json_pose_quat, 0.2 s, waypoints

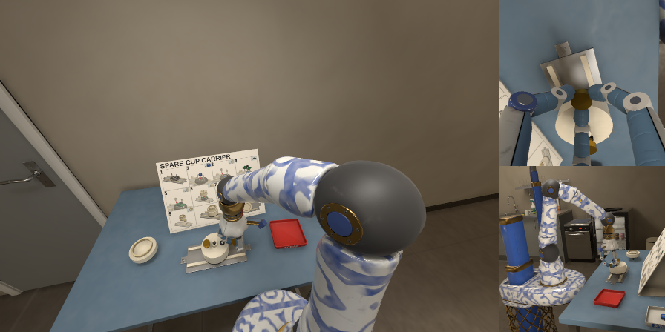R 363 140 95, 0 0 -100, -72 69 0, 20, tips 0 -18 146, 15 8 146, -16 9 146. Base. Camera 26 139 678, 79 -11 -60, -14 -99 0
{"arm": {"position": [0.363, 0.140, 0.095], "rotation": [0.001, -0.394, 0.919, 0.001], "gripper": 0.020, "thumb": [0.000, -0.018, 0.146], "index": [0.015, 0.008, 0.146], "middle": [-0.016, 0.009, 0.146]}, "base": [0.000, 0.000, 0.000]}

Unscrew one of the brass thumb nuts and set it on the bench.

{"arm": {"position": [0.357, 0.122, 0.084], "rotation": [0.001, -0.203, 0.979, 0.001], "gripper": 0.005, "thumb": [0.000, -0.004, 0.139], "index": [-0.003, -0.001, 0.135], "middle": [0.002, -0.002, 0.135]}}
